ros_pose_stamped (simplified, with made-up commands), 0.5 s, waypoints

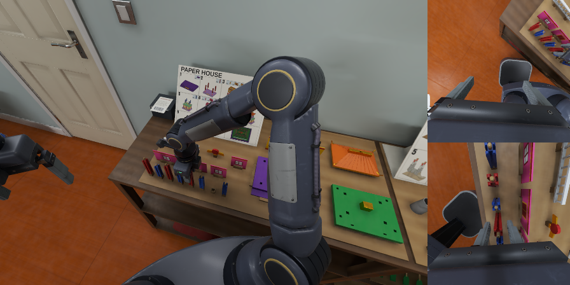R 411 -39 101, 0 0 -100, 83 -55 0, 36. L 324 279 362, 0 0 -100, 0 -100 0, 110. Base. Camera 45 -21 726, 60 -18 -78, -29 -96 0
right_pose: {position: {x: 0.4107, y: -0.0391, z: 0.1013}, orientation: {x: 0.881, y: 0.474, z: -0.002, w: 0.001}}
right_gripper: {position: 0.0364}
left_pose: {position: {x: 0.3239, y: 0.2785, z: 0.3616}, orientation: {x: 1.000, y: 0.000, z: -0.001, w: 0.000}}
left_gripper: {position: 0.1100}
base: {forward: 0.0000, left: 0.0000, turn_left: 0.000}

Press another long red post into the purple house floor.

right_pose: {position: {x: 0.4105, y: -0.0391, z: 0.1013}, orientation: {x: 0.880, y: 0.474, z: -0.003, w: -0.001}}
right_gripper: {position: 0.0004}
left_pose: {position: {x: 0.3241, y: 0.2784, z: 0.3616}, orientation: {x: 1.000, y: 0.000, z: 0.000, w: 0.000}}
base: {forward: 0.0000, left: 0.0003, turn_left: 0.000}
